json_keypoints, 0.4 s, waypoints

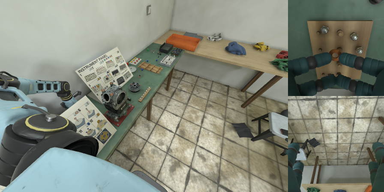R 419 -340 1138, 34 0 -94, 0 100 0, 112, tips 19 -66 131, 19 66 131, -19 66 131, -19 -66 131. L 221 665 830, -10 -1 -100, 8 -100 0, 8, tips 19 11 109, 19 -13 109, -19 -6 108, -19 7 108. Base. Head 31 49. Camera 119 42 1465, 56 34 -75, 52 -85 0
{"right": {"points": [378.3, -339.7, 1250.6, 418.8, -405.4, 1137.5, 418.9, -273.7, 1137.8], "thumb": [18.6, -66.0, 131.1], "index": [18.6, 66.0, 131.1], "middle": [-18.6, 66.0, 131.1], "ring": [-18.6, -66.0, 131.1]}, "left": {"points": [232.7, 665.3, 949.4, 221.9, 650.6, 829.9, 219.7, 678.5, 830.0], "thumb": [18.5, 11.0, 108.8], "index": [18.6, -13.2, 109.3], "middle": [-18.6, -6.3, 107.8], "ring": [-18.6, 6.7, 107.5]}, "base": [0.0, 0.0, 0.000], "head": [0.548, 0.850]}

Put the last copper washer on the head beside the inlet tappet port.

{"right": {"points": [378.3, -339.7, 1250.5, 419.0, -405.3, 1137.4, 419.1, -273.6, 1137.7], "thumb": [18.6, -65.8, 131.2], "index": [18.6, 65.7, 131.2], "middle": [-18.6, 65.7, 131.2], "ring": [-18.6, -65.7, 131.2]}, "left": {"points": [248.2, 654.2, 992.6, 235.8, 643.2, 873.3, 236.1, 663.2, 873.1], "thumb": [18.5, 9.3, 107.8], "index": [18.6, -9.0, 106.9], "middle": [-18.6, -4.6, 106.6], "ring": [-18.6, 4.8, 106.1]}}
